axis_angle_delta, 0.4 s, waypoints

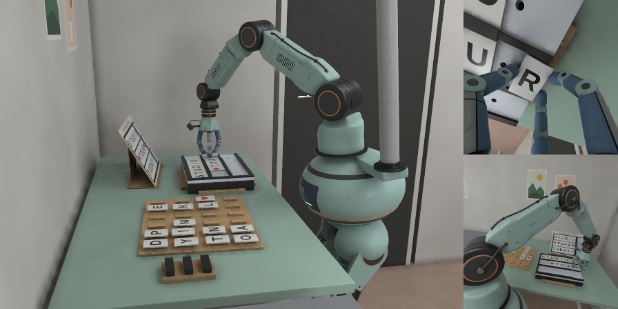R 317 -469 62, 1 7 -100, -12 -99 -7, 38, tips 0 -42 147, 16 10 148, -17 10 147. Base. Camera 612 1329 541, -20 -94 -26, -98 21 0

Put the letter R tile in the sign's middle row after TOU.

position: 0.5 0.1 -0.1; rotation: -0.03 -0.05 1.00 5.0; gripper: 3.6; thumb: 0.0 0.5 -0.1; index: 0.3 0.1 0.0; middle: -0.1 -0.1 0.0
base: 0.0 0.0 0.0
